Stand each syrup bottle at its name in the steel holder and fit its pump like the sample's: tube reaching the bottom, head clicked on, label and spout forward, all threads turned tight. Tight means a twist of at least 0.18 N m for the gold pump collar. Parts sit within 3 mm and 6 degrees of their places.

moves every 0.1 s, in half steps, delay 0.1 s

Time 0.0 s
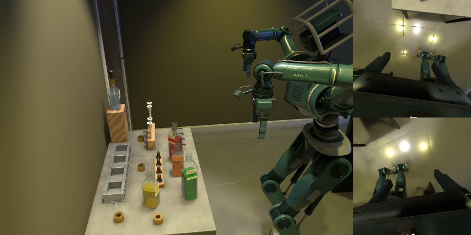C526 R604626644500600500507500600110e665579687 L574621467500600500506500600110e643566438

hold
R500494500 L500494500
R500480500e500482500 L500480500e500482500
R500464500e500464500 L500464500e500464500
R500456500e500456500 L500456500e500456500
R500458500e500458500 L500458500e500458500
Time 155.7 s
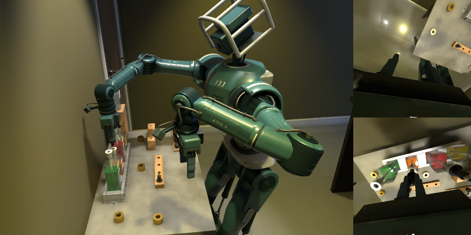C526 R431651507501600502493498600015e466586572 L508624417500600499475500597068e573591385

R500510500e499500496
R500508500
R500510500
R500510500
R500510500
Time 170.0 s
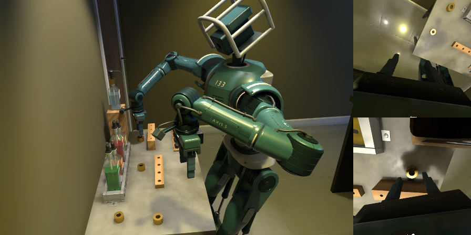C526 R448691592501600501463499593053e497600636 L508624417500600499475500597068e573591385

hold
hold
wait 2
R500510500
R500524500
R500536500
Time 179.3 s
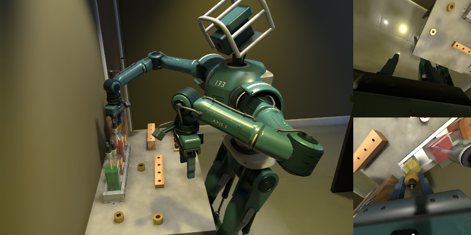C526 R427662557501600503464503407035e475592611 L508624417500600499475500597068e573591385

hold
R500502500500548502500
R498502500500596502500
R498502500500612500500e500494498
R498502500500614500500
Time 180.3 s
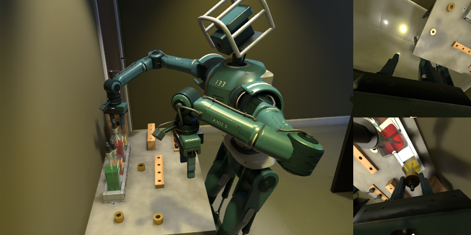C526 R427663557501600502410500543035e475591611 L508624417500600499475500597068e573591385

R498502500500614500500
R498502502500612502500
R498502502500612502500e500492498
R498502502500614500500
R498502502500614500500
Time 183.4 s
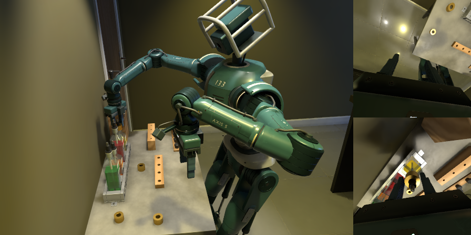C526 R427663557501600502540498591042e475589610 L508624417500600499475500597068e573591385

R500500498500384500500
R500500500502386500500
R500500502502386500500e500500500
R500500500500386498500
R500500498500386498500
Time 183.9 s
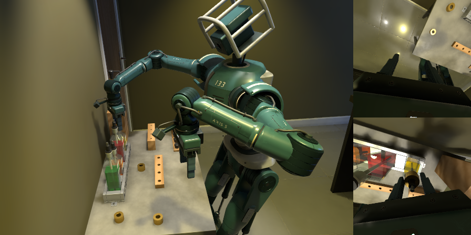C526 R427663558501600503438498578042e475590611 L508624417500600499475500597068e573591385

R500500500500386500500e500500500
R500500502500384500500
R500500500500384500500
R500500500500386500500e500506502
R500500500500386500500
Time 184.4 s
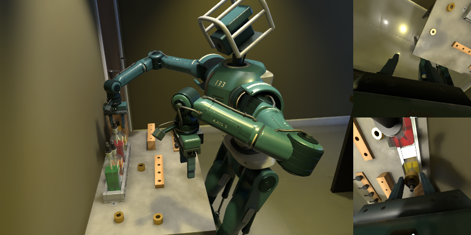C526 R427663557501600502402501480042e475592611 L508624417500600499475500597068e573591385

R500500500500386500500e500500500
R500500500500386500500
R500500498500412500500
R500500500500458500500
R500500500
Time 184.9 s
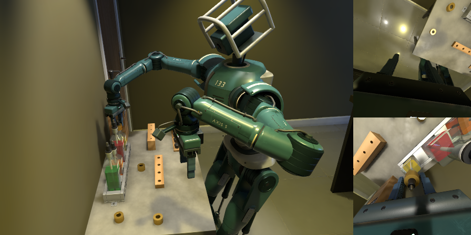C526 R427663557501600502464503407042e475593611 L508624417500600499475500597068e573591385

hold
hold
R500500500500500500460
R500500500500500500460
R500500500500500500463
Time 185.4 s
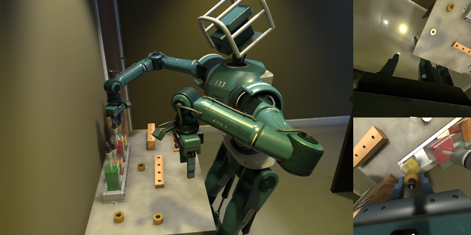C526 R427663557501600502469502405036e475593611 L508624417500600499475500597068e573591385

hold
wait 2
R500500500500548500500e500494498
R500500500500596500500
R500500500500614500500
R500500500500614500500e500492498
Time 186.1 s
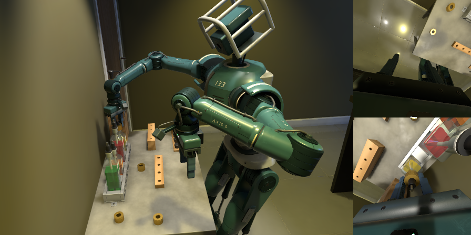C526 R427663557501600502438502422035e475592611 L508624417500600499475500597068e573591385

R500500500500614500500
R500500500500614500500
R498500500500614500500e500496498
R498500500500616500500
R498500498500616502500
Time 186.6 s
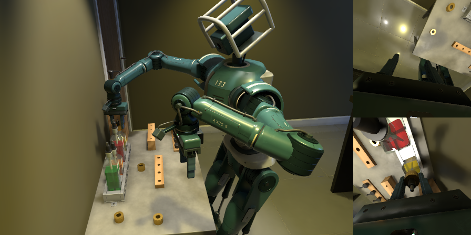C526 R427663557501600502402501519035e475591611 L508624417500600499475500597068e573591385

R500500500500614502500e500492498
R498500500500614502500
R498500500500614502500
R498500500500614502500e500494498
R498500500500616502500
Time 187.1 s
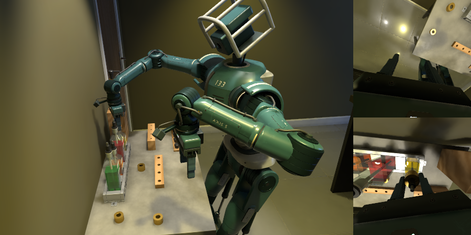C526 R428663557501600502482498598035e475590610 L508624417500600499475500597068e573591385

R498500500500616502500
R498500500500614502500e499490496
R498500500500614500500
R498500500500614500500
R498500500500614502500
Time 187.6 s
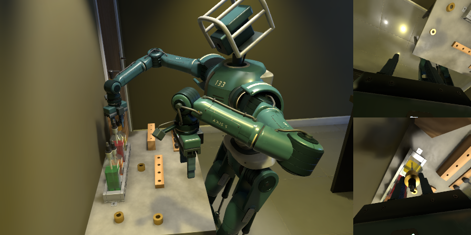C526 R427663557501600502572498569035e475589610 L508624417500600499475500597068e573591385

R500500500500616502500e499490496
R500500500500616502500
R500500500500606502500
R498500500500566500500
R498500500500524500500
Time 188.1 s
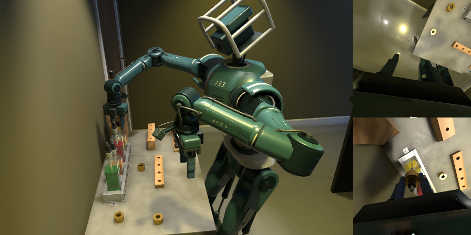C526 R427664557501600502594500465035e475587610 L508624417500600499475500597068e573591385

hold
hold
R500500500500500500510
R500500500500500500507
R500500500
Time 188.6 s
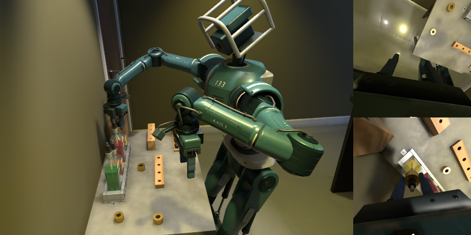C526 R427664557501600502592500460041e475587610 L508624417500600499475500597068e573591385

hold
R500500500500492500500
R500500500500454500500e500496498
R500500500500414500500
R500500500500396500500
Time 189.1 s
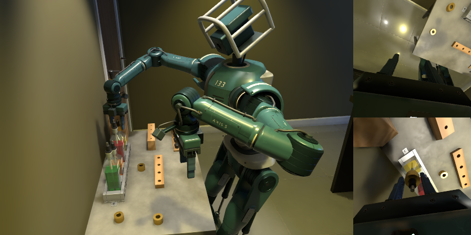C526 R427664557501600502599499484042e475587609 L508624417500600499475500597068e573591385

R500502502500394500500e501506504
R500500500500394500500
R500500500500392500500
R500500500500392500500e500506502
R500500500500394500500
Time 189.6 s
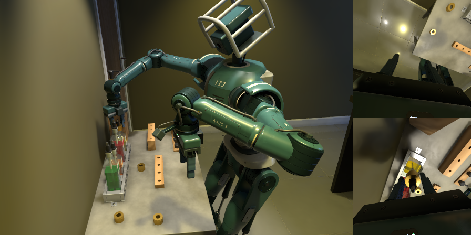C526 R427664557501600502566498575042e475589610 L508624417500600499475500597068e573591385

R502500500502394500500e500500500
R500500502502394500500
R500500500500392498500
R500502500500394498500e500504500
R500500500500394500500
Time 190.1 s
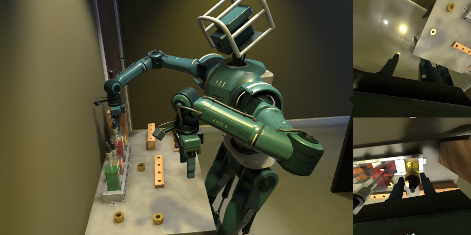C526 R427664557501600502471498596042e475591611 L508624417500600499475500597068e573591385

R500498500500392500500
R500500500500392500500e500504502
R500500500500394500500
R500500500500394500500e497500497
R500502500500400500500
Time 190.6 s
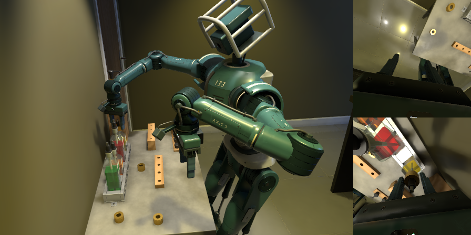C526 R427664557501600502401501515042e475592611 L508624417500600499475500597068e573591385

R500500500500438500500
hold
R500498498500498500500
hold
R500500500
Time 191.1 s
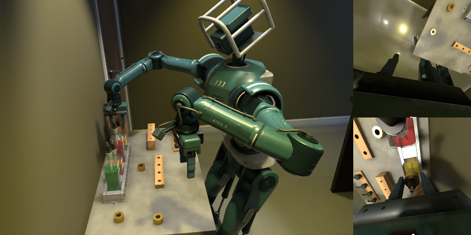C526 R427664557501600502401501488042e475592611 L508624417500600499475500597068e573591385

hold
R500500500500500500460
R500500500500500500460
R500500500500500500460
hold
hold
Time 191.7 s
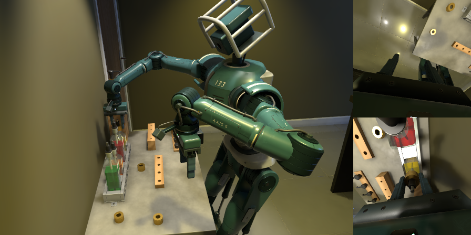C526 R427664557501600502401501488035e475592611 L508624417500600499475500597068e573591385

hold
R498500500500544500500
R498500500500588500500e500494498
R500500500500602500500
R500500500500602502500
R500500500500604502500e500494498
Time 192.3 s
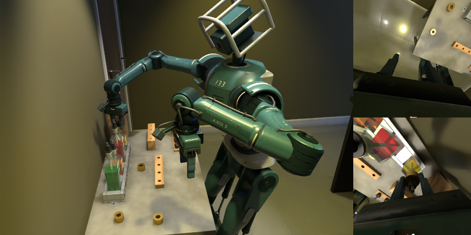C526 R427664557501600502412500548035e475591611 L508624417500600499475500597068e573591385

R498500500500604500500
R498500500500604500500
R500500500500604502500e500492498
R500500500500604502500
R498500500500602500500
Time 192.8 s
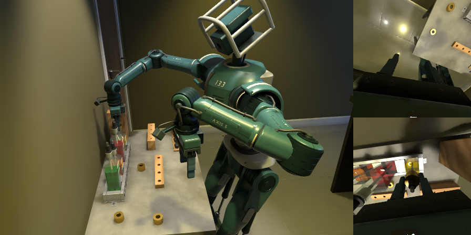C526 R427664557501600502492498600035e475590611 L508624417500600499475500597068e573591385

R498500500500602500500e500496498
R500500500502604502500
R500500500502604502500
R500500500500602500500e499490496
R500500500500592500500
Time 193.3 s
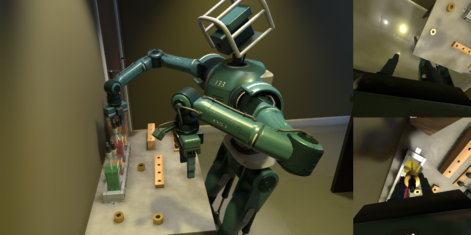C526 R427664557501600502578498562035e475589610 L508624417500600499475500597068e573591385

R500500500500578502500
R500500500500562500500
R498500500500546500500
R498500500502526500500
hold
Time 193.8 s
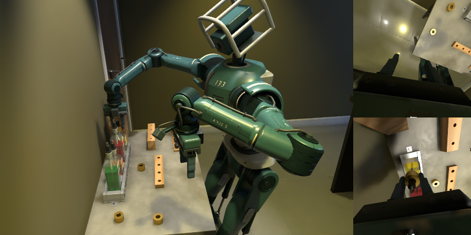C526 R428664557501600502600498507035e475588610 L508624417500600499475500597068e573591385

R498500500500504502500
hold
hold
R498500500500502500511
hold
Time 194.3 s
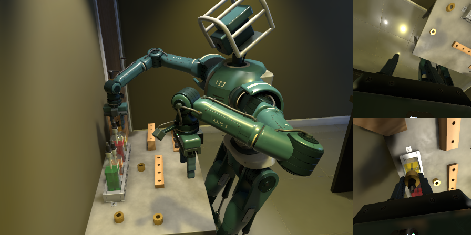C526 R428664557501600502600499505035e475588610 L508624417500600499475500597068e573591385

hold
hold
hold
hold
R500484500 L493514508500500500484
R500462500500498500500 L483534516500502500500
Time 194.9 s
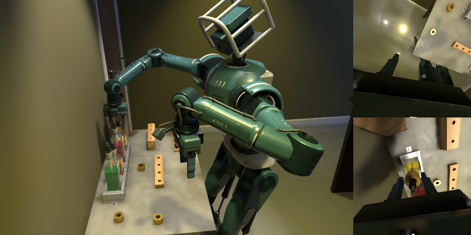C526 R427663557501600502600499505046e475588610 L508625417500600500475500597066e573591385

R503434503500488500500e509468506 L467566527500510500500
R507412505500476500500 L453592541500518500500
R514414509500460500500 L449604548500526500500
R522428516500444500500 L445608549502530500500
R534438525502428498500 L443610549502530500500e422514510
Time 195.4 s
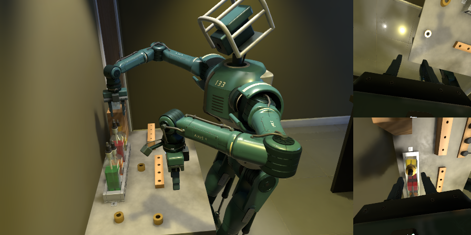C526 R430644559501600502596499528046e478581613 L497647427501600499490501600052e562592386

R546440533502420498500 L445612550500530502500e418518517
R553448540500416500500 L447612548500530502500
R558458543500416498500e544498552 L450612545500528502500
R563468544500416498500 L460608535500522502500
R565474546500416498500 L472596522500514502500
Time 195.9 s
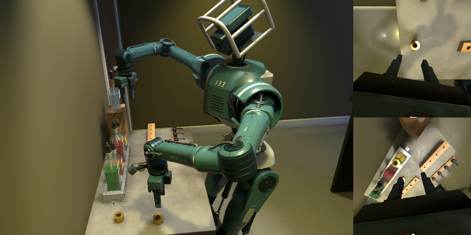C526 R445629570501600502542498591046e491580628 L483681440501600500519500598052e536602393

R565478547502418500500 L486568511
R563480546502424500500 L495540503
R561486544502440498500 L500520500
R553492540502458498500 L500506500
R541498530500474498500
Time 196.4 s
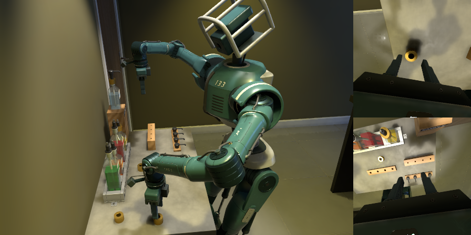C526 R462624582500600502481498598046e504586640 L481691442500600500522500598052e533607396

R529500520500488498500
R515498511
hold
hold
hold
L500512500500502500500
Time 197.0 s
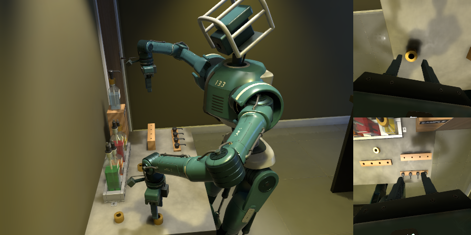C526 R466624584501600502475498597046e507589642 L481691442500600500521500598052e533607396

L500524498
L500536498
L500542500
L500536500
L500524498e493506506
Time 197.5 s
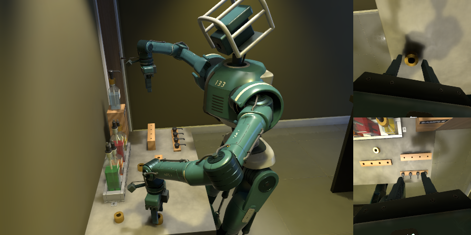C526 R466624584501600502475498597046e507588642 L481699442500600500522500597052e531610397

hold
L500502500
hold
hold
L500500500500500500472
hold
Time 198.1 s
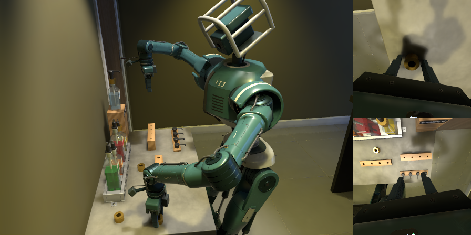C526 R466624584501600502475498597046e507588642 L481702441500600500522500597052e531611397

hold
hold
hold
hold
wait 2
L500486500
